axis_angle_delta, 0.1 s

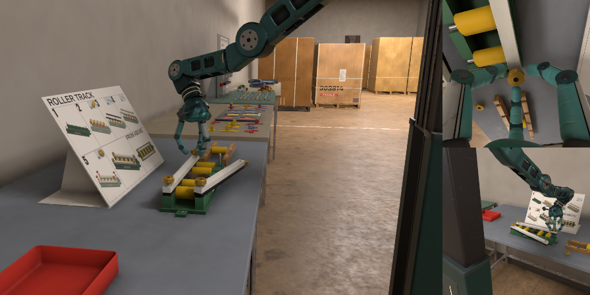R 530 -84 81, 2 -1 -100, 83 -56 2, 38, tips 0 -28 153, 23 13 153, -24 14 153. Base. Camera 144 941 349, 27 -93 -23, -96 -28 0

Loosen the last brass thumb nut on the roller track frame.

position: 0.0 0.0 -0.1; rotation: 0.02 0.01 -1.00 27.5; gripper: 3.8; index: 0.0 0.0 0.0; middle: 0.0 0.0 -0.1
base: 0.0 0.0 0.0
